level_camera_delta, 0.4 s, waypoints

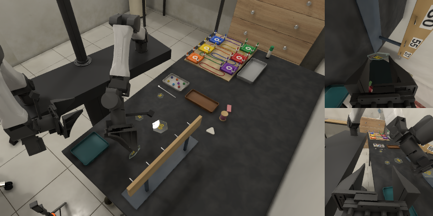R -321 623 535, 78 22 59, 61 -4 -79, 75. L -92 696 390, 15 52 -84, 42 -80 -42, 54. Camera 1547, 2 76 65, 100 -2 0

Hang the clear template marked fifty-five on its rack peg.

R500500500 L505484479492527457490
